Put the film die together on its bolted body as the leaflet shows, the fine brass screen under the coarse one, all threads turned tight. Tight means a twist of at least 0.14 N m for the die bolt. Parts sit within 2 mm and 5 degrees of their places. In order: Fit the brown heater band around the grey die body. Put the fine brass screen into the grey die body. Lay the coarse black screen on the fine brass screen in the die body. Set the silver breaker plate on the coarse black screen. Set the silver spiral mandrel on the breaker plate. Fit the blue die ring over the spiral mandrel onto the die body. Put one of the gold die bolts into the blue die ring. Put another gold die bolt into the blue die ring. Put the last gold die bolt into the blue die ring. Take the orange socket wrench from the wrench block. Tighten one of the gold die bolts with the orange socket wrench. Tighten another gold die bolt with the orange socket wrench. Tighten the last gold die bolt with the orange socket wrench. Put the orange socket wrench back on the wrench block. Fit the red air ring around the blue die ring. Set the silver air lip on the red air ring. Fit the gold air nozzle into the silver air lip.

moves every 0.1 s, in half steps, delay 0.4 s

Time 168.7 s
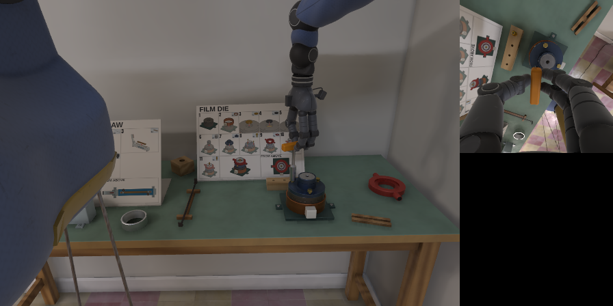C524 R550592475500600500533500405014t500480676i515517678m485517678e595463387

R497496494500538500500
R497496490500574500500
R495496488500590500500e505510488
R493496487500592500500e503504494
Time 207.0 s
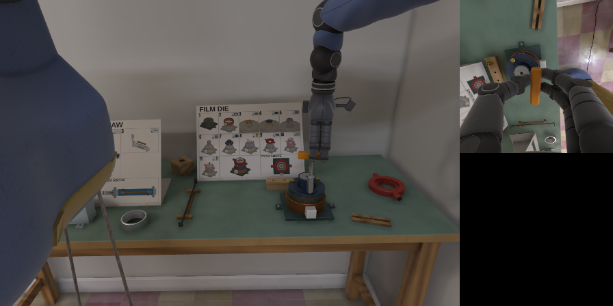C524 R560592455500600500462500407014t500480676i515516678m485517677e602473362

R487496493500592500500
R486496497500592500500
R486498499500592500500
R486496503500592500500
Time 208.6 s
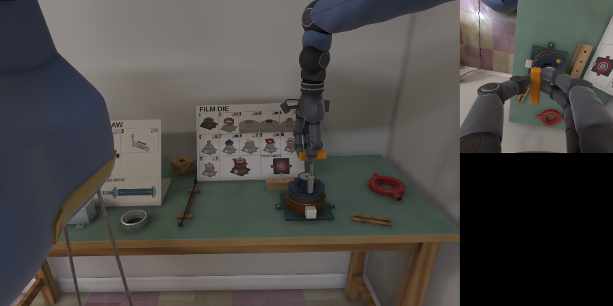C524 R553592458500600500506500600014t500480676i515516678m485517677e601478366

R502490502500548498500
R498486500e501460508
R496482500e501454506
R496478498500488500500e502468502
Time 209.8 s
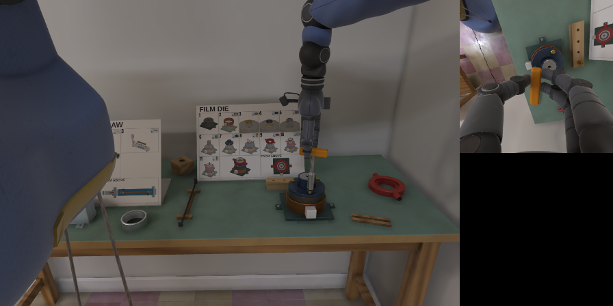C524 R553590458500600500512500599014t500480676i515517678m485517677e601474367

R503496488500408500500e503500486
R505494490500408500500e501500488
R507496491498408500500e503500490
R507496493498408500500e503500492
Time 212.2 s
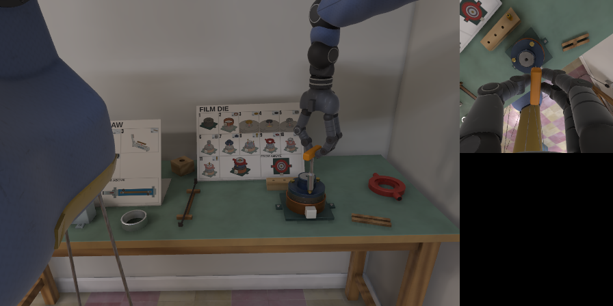C524 R559590460501600500585500447014t500480676i515516678m485517678e601470367

hold
hold
R498498498
R498504498
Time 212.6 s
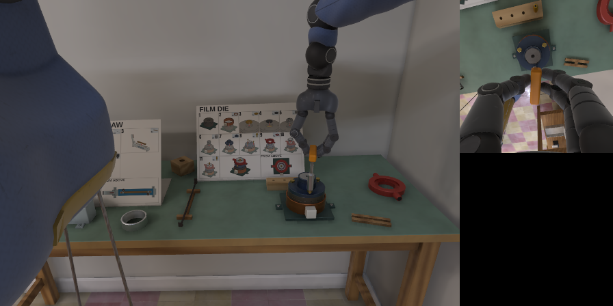C524 R558590460500600500597500475014t500480676i515516678m485517678e601470368

R498506498
R498506498
hold
R496498498
hold
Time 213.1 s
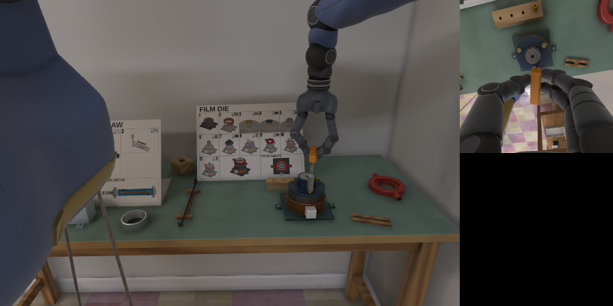C524 R558591460500600500597500474014t500480676i515517678m485517678e601470368

hold
R503496494500540500500
R507496493500582500500
R507496489500596498500e501502490
R505496488500596498500
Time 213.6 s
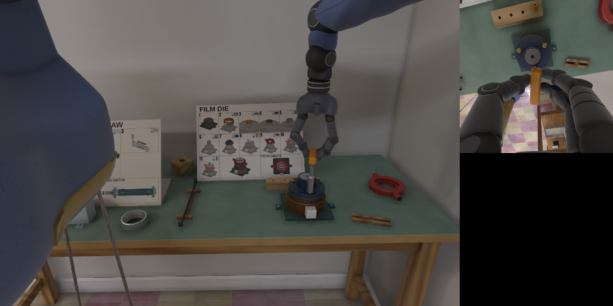C524 R558592460500600500597500474014t500480676i515516678m485517678e601470368

R501496488500596500500
R501496488500594500500
R499498488500592498500e501504490
R497496486500594498500e501504490
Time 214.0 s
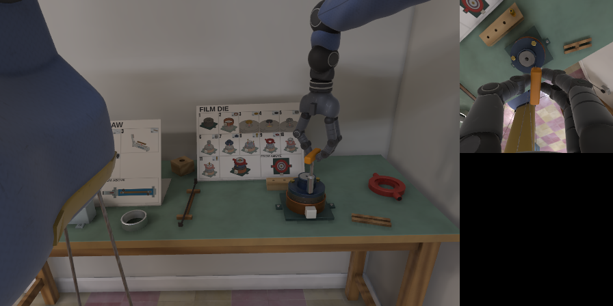C524 R560592459500600500567500426014t500480676i515517678m485517678e601471366

R495496488500594500500e501506488
R493496487500592500500e499504494
R491496487500592500500e499500494
R489498489500592500500
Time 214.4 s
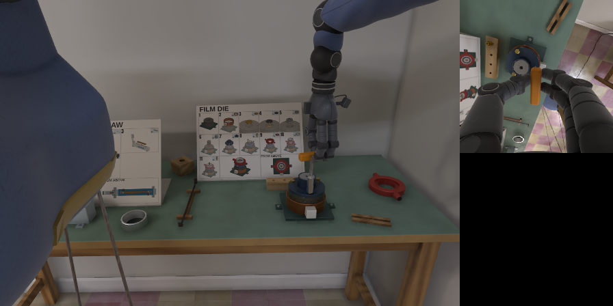C524 R560592457500600500502500400014t500480676i515516678m485517678e602472363

R487496491500592500500
R487496493500592498500
R486496495500592498500
R486496499500594500500
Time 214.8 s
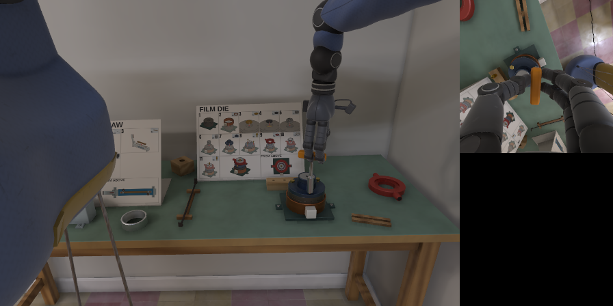C524 R559592454500600500436500423014t500480676i515517678m485517678e602473361

R486496501500594500500
R486496501500592500500
R486496503500592500500
R488496505500592500500
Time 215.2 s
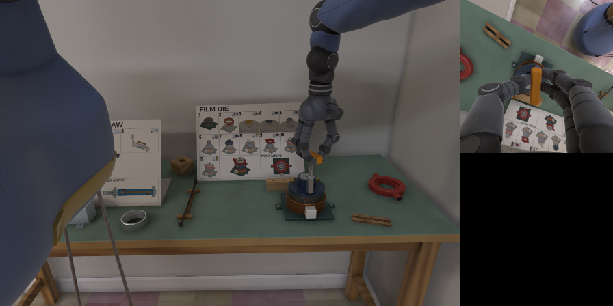C524 R557592453501600500402501483014t500480676i515516678m485517678e602474361

R489496507500594498500
R491496507500594498500
R491496509500592500500
R493496509500594500500
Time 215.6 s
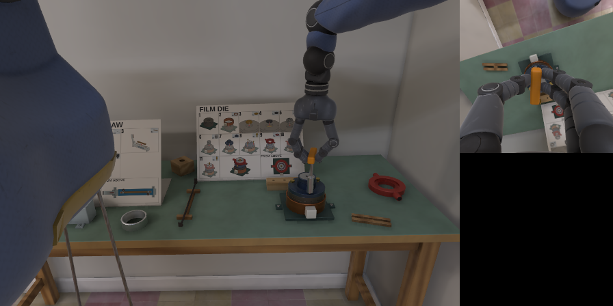C524 R554592454500600500414500551014t500480676i515517678m485517678e602476363

R497496510500594498500
R499496510500594498500
R501496510502596498500
R503498508502598500500
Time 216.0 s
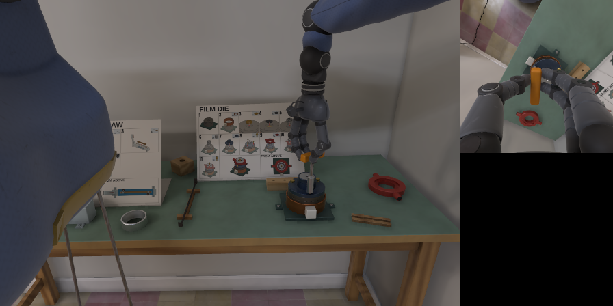C524 R553592456500600500468500595014t500480676i515517678m485517678e601477366

R505496506500596500500
R504494504500574498500
R500488502500536498500e501464510
R498484500
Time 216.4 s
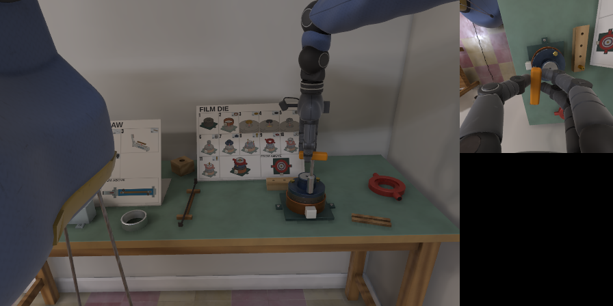C524 R553592459500600500539500592014t500480676i515516678m485517678e601479367

R498478500
R494480495500478500500
R491490489500440500500
R491496489500412500500
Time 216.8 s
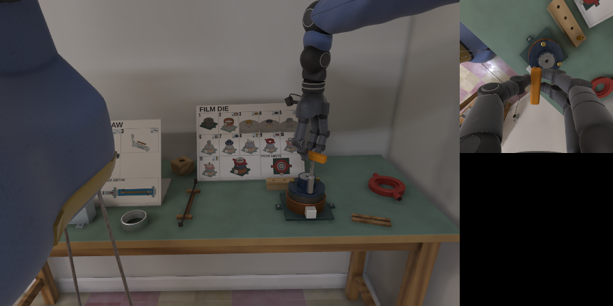C524 R554592460500600500574500568014t500480676i515516678m485517678e601476368

R491498489500404500500e503498494
R493496487500404502500e503494492
R495494488498406502500e501496492
R497496486498408500500e503500492
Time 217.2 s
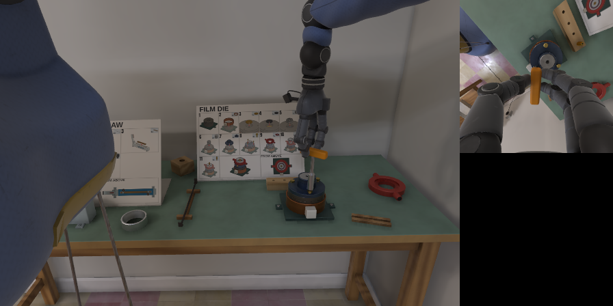C524 R554590459500600500551500586014t500480676i515517678m485517678e601475367

R499498486500408500500e505500486
R501494488500408500500
R503496486500408500500
R505496488500408500500
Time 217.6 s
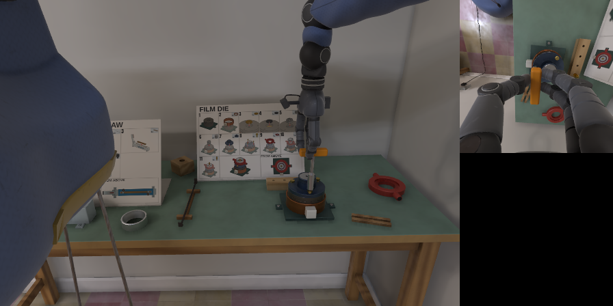C524 R553590457500600500481500598014t500480676i515517678m485517678e601474366

R507496493500408500500
R506496495500408500500e501496490
R508496495500408500500
R508494497500408500500
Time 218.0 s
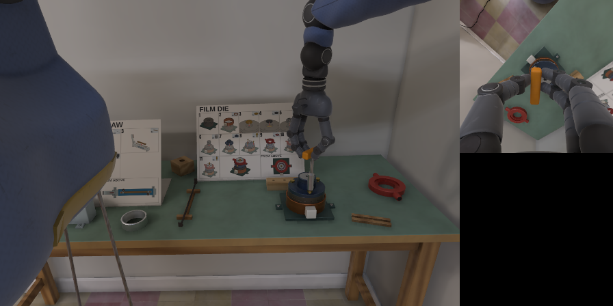C524 R554590454500600500422500562014t500480676i515517678m485517678e602474363

R508496497500408500500
R508496499500408500500e501496494
R508496501500408500500e500494500
R507496507500408500500e502496500
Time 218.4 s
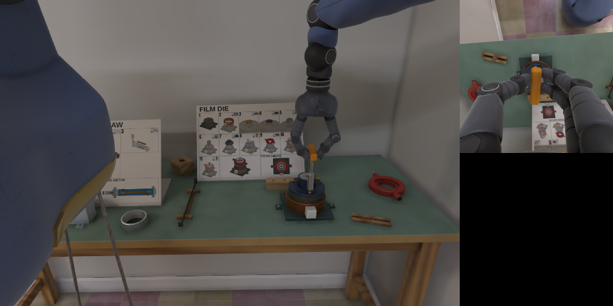C524 R556590453500600500400500497014t500480676i515517678m485517678e602473361

R507498507500408500500e500498504
R505496508500408500500e502498502
R501494508500408500500e502498504
R499494510502406500500e500498504
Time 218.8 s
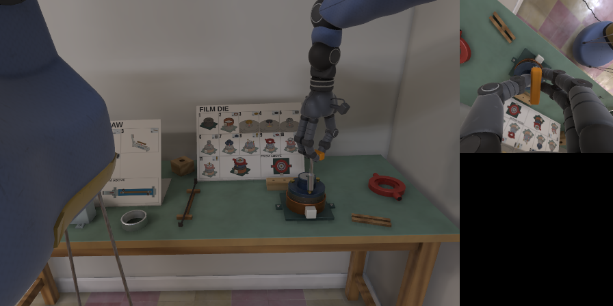C524 R559590454500600500426500433014t500480676i515517678m485517678e602472361

R499494510502404500500e497494508
R497496510500404500500
R495496510500404500500
R493496509500404500500
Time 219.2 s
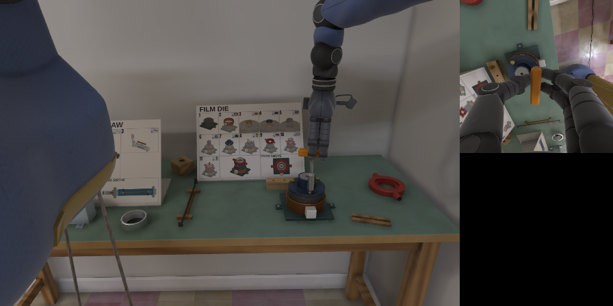C524 R560590456500600500486500401014t500480676i515517678m485517678e602472362

R491496509500404500500
R487498507500404500500e497494514
R488498505500410500500e497490514
R492496501500444500500e500496504
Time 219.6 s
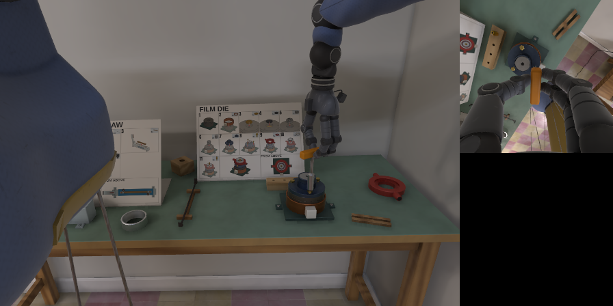C524 R560590459500600500556500417014t500480676i515517678m485517678e601471365

Re500500500
R496496498
hold
hold
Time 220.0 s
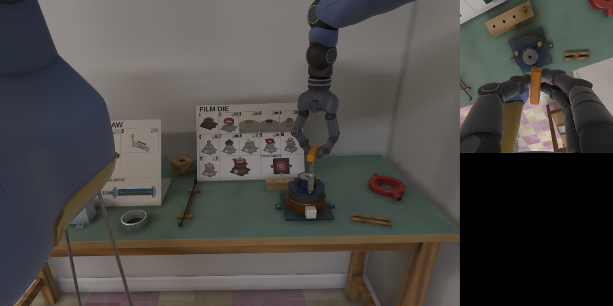C524 R558590460501600500595499470014t500480676i515517678m485517678e601470368

hold
R498498498
R496502498
R496506498
R496506500
R498504500
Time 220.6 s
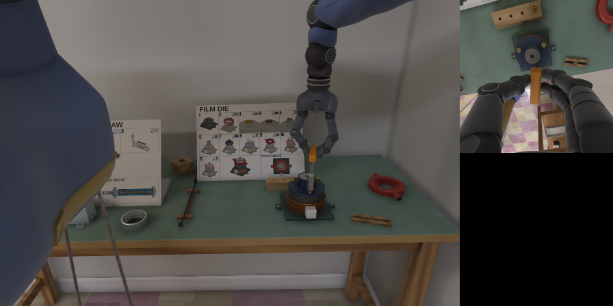C524 R558590460501600500596499473014t500480676i515517678m485517678e601470368

hold
hold
hold
R501496494500540500500
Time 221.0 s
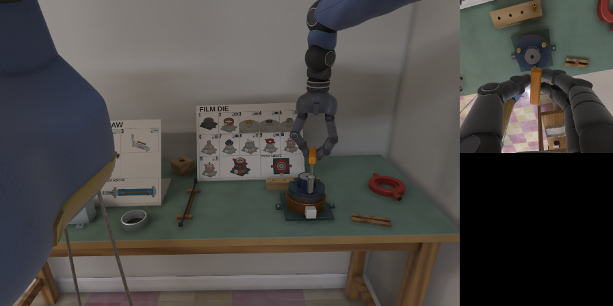C524 R558592461501600500596500473014t500480676i515517678m485517678e600470369

R505496490500580500500
R507496489500594500500
R505496488500596500500
R503496488500596500500e501504486
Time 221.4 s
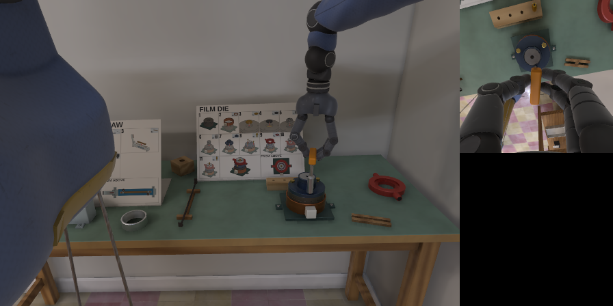C524 R558592460500600500592500462014t500480676i515517678m485517678e601471368

R499496486500596498500e503500486
R497496486500596498500e503502486
R495496488500594500500e503506486
R495496488500592500500e501506490
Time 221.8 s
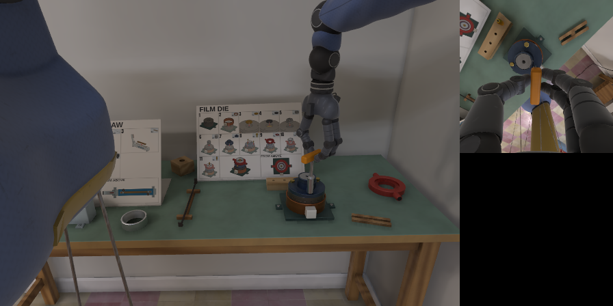C524 R560592458500600500544500410014t500480676i515517678m485517678e601472365

R493496487500592500500e499506490
R491496489500592500500
R489496489498594500500
R487496493500594500500
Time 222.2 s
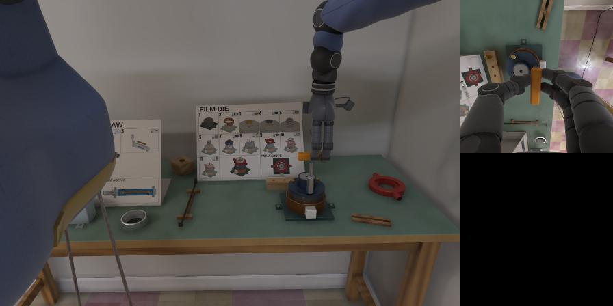C524 R560592455500600500474500403014t500480676i515517678m485517678e602473362

R486496495500592498500e502502498
R486496495500592500500e502498500
R486496497500592500500e502500502
R486496499500592500500e502502504
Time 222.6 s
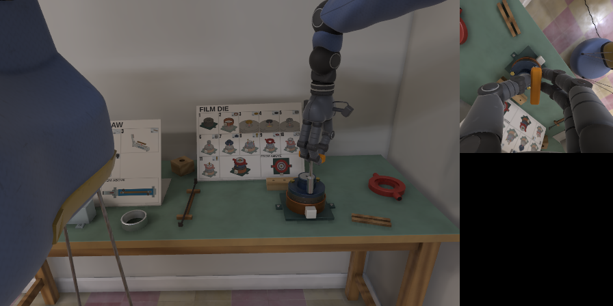C524 R558593454500600500417500444014t500480676i515517678m485517678e602474361

R486496503500592500500e501504506
R486496505500592500500e501504508
R488496505500592500500e501504508
R489496507500592500500e499504508
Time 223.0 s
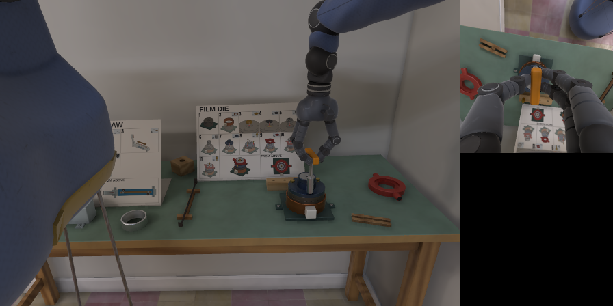C524 R556593453500600500400500510014t500480676i515517678m485517678e602474362

R491496507500594500500e501504510
R493496507500592500500e501504510
R493496509500592500500e499504510
R495496510500592498500e499504512
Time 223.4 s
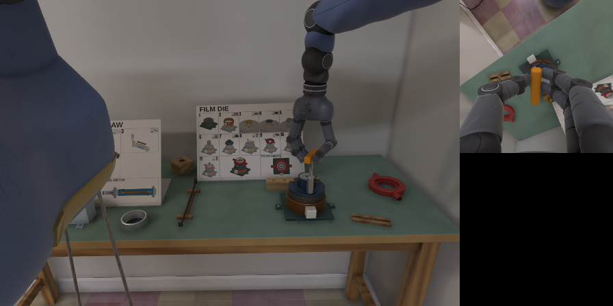C524 R553593455500600500431500572014t500480676i515517678m485517678e601474364

R499496510500594498500e499504510
R501496510500596500500e499504506
R503496508500598500500
R505496506500596498500
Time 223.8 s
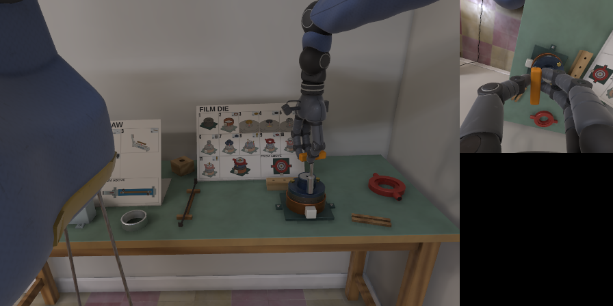C524 R553593457500600500494500600014t500480676i515517678m485517678e601475367

R504492504500574498500
R500488502502536500500
R498484500
R496480498
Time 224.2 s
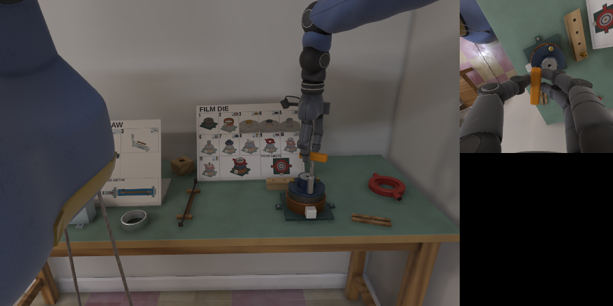C524 R554593460500600500562500578014t500480676i515517678m485517678e601476368

R494482495500476500500
R491492493498438500500e500496504
R489496491498414500500e500492504
R491496489500406500500m500481492e500496496
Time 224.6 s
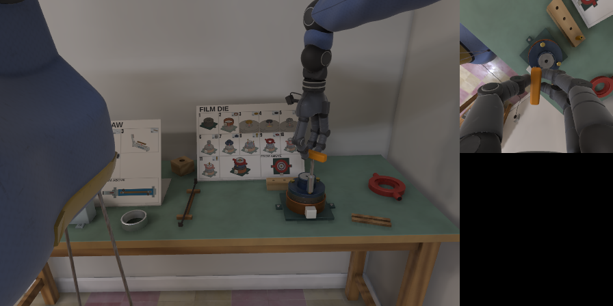C524 R554590460500600501574500568014t500480676i515517678m485517678e601476367

R493496485500404500500e501500490
R497496486500406500500e503498490
R497496486500406500500
R499496486500408500500
